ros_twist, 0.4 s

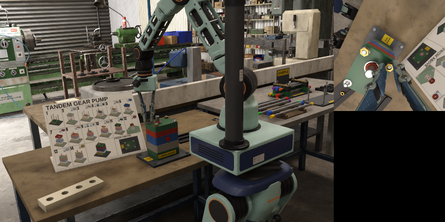R 466 101 193, -1 -1 -100, 68 73 -1, 16. Base. Camera -723 800 608, 80 -54 -27, -57 -82 -5

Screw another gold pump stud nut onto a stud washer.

twist: {linear: {x: 0.000, y: 0.000, z: 0.000}, angular: {x: 0.00, y: -0.02, z: -1.79}}
gripper: {position: 0.013}
cmd_vel: {linear: {x: 0.000, y: 0.000}, angular: {z: 0.000}}
